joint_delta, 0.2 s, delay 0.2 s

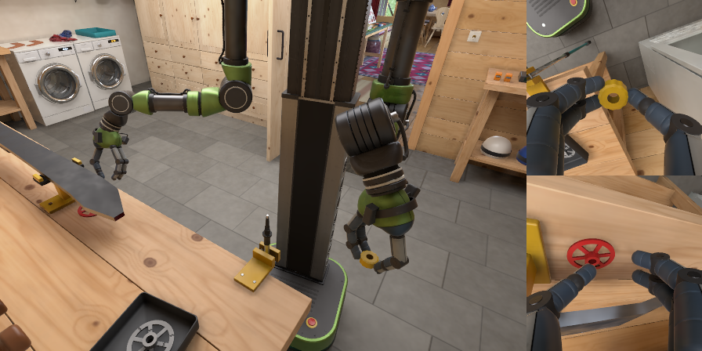R joints 62 -5 98 16 -54 -157, 362 -543 85, 45 23 -86, -22 97 14, 38, tips 0 -28 146, 12 27 147, -12 27 147. L joints -4 -2 117 -33 -90 -129, 473 255 196, 0 0 -100, 58 82 0, 23, tips 0 21 145, 12 -19 146, -12 -19 146. Torso joints 827. Base. Camera 878 223 612, -76 -34 -56, -41 91 0

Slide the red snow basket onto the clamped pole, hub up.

R478503462490539515501t500500500i500499500m500500500 L500500500500500500485t500491497i500505498m500508497 B500500500
